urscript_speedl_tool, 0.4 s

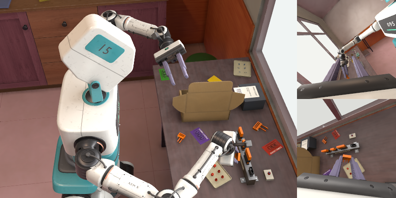R 343 1410 896, 37 88 31, -17 39 -91, 32. L 110 1171 1118, 23 8 -97, -85 50 -16, 50. Base. Camera 2339, -1 76 65, 100 1 0

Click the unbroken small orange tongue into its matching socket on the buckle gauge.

speedl(in_tool([0.127, 0.017, 0.092, -0.30, 0.89, -0.89]), a=5) # right
rq_move(213) # right
speedl(in_tool([0.000, 0.000, 0.000, 0.00, 0.00, 0.00]), a=5) # left
rq_move(155) # left
set_base([0.000, 0.000, 0.000])
